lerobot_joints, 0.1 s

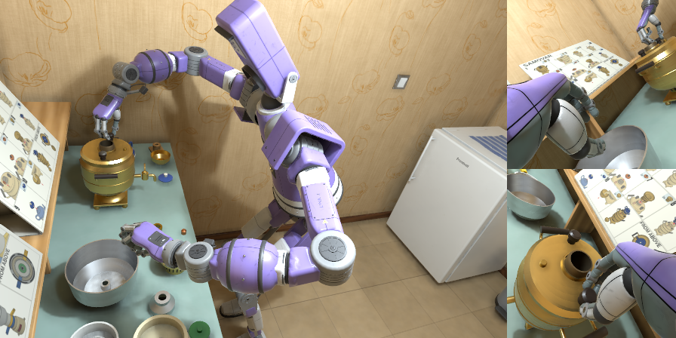R joints 127 63 -101 94 104 -52 -17, 560 -258 245, 0 -1 -100, 73 69 -1, 18, tips 14 29 124, 24 62 125, 6 61 125, -10 41 60. L joints 47 78 -40 110 164 -16 -96, 509 233 201, 46 -45 -77, -54 54 -64, 34, tips 15 -23 124, 24 -71 125, 6 -71 125, -10 -40 66. Torso joints 419. Base. Camera 527 893 909, -35 -75 -56, -93 32 16
{"right_j1.pos": 126.5, "right_j2.pos": 63.2, "right_j3.pos": -101.1, "right_j4.pos": 93.9, "right_j5.pos": 103.8, "right_j6.pos": -51.6, "right_j7.pos": -16.9, "right_grip.pos": 18, "right_thumb_x.pos": 14.4, "right_thumb_y.pos": 29.1, "right_thumb_z.pos": 124.1, "right_index_x.pos": 23.8, "right_index_y.pos": 62.5, "right_index_z.pos": 125.0, "right_middle_x.pos": 6.4, "right_middle_y.pos": 61.1, "right_middle_z.pos": 125.0, "right_ring_x.pos": -9.9, "right_ring_y.pos": 40.6, "right_ring_z.pos": 59.9, "left_j1.pos": 47.0, "left_j2.pos": 78.1, "left_j3.pos": -39.9, "left_j4.pos": 109.9, "left_j5.pos": 163.9, "left_j6.pos": -16.3, "left_j7.pos": -95.5, "left_grip.pos": 35, "left_thumb_x.pos": 15.1, "left_thumb_y.pos": -22.6, "left_thumb_z.pos": 124.0, "left_index_x.pos": 24.1, "left_index_y.pos": -71.1, "left_index_z.pos": 125.3, "left_middle_x.pos": 6.1, "left_middle_y.pos": -71.3, "left_middle_z.pos": 124.9, "left_ring_x.pos": -10.0, "left_ring_y.pos": -40.3, "left_ring_z.pos": 66.0, "t1.pos": 419.2, "forward.pos": 0.0, "left.pos": 0.0, "turn_left.pos": 0.0}

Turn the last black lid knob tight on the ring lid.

{"right_j1.pos": 130.1, "right_j2.pos": 64.6, "right_j3.pos": -105.1, "right_j4.pos": 103.5, "right_j5.pos": 81.8, "right_j6.pos": -50.4, "right_j7.pos": 21.2, "right_grip.pos": 3, "right_thumb_x.pos": 16.4, "right_thumb_y.pos": 44.1, "right_thumb_z.pos": 120.1, "right_index_x.pos": 22.8, "right_index_y.pos": 55.9, "right_index_z.pos": 123.4, "right_middle_x.pos": 5.5, "right_middle_y.pos": 54.6, "right_middle_z.pos": 122.5, "right_ring_x.pos": -9.9, "right_ring_y.pos": 41.7, "right_ring_z.pos": 57.2, "left_j1.pos": 47.1, "left_j2.pos": 78.1, "left_j3.pos": -40.0, "left_j4.pos": 109.9, "left_j5.pos": 163.8, "left_j6.pos": -16.2, "left_j7.pos": -95.4, "left_grip.pos": 35, "left_thumb_x.pos": 14.9, "left_thumb_y.pos": -22.6, "left_thumb_z.pos": 124.0, "left_index_x.pos": 24.1, "left_index_y.pos": -71.0, "left_index_z.pos": 125.3, "left_middle_x.pos": 6.6, "left_middle_y.pos": -72.2, "left_middle_z.pos": 124.6, "left_ring_x.pos": -10.0, "left_ring_y.pos": -40.3, "left_ring_z.pos": 66.1, "t1.pos": 419.1, "forward.pos": -0.1, "left.pos": 0.0, "turn_left.pos": 0.0}
